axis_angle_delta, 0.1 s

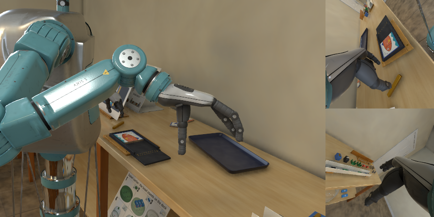R 411 -480 333, 36 -22 -91, 89 -21 40, 96, tips 15 -12 123, 21 106 124, 4 106 125. L 187 412 92, 16 26 -95, -75 66 5, 45, tips 15 -6 125, 15 -88 125, 7 -44 74. Base. Camera 245 -1034 572, 11 95 -29, 99 -10 7

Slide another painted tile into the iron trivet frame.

right position: 0.0 0.0 0.0; thumb: 0.0 0.0 0.0; index: 0.0 0.0 0.0
left position: -0.7 1.8 0.1; rotation: 0.39 -0.81 0.43 3.5; thumb: 0.0 0.1 0.0; index: 0.0 0.0 0.0; middle: 0.0 0.0 0.0
base: 0.0 0.0 0.0
